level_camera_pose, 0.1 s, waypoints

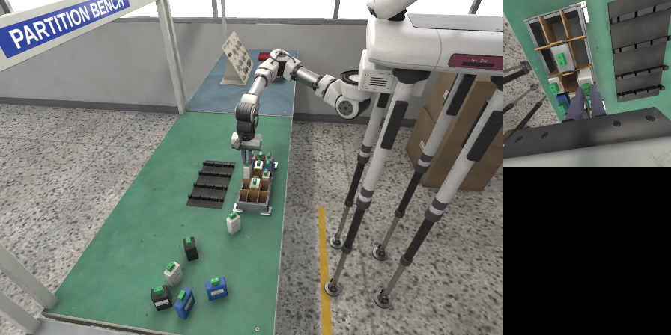R -35 711 886, -1 100 1, -99 -1 15, 12. Base. Camera 852, -2 64 76, 100 2 0
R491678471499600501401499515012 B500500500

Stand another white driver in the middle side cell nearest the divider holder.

R491687472499600501401499514000
